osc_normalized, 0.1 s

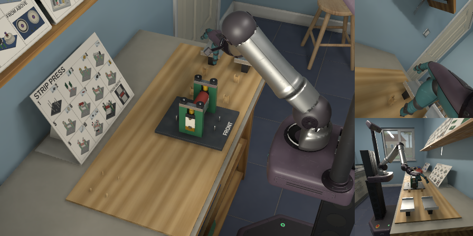R 517 -370 159, 34 -34 -88, 62 -62 48, 96, tips 15 -13 123, 24 106 124, 6 106 125, -10 40 66, -21 39 59. Base. Camera 15 1202 1237, 28 -70 -66, -93 -38 0

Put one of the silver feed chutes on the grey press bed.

[0.017, -0.093, -0.026, 0.060, 0.027, -0.136, -1.00, 0.000, 0.000, 0.000, 0.000, 0.000, 0.000, 0.000, 0.000, 0.000, 0.000, 0.000, 0.000, 0.000, 0.000, 0.000, 0.000, 0.000, 0.000]
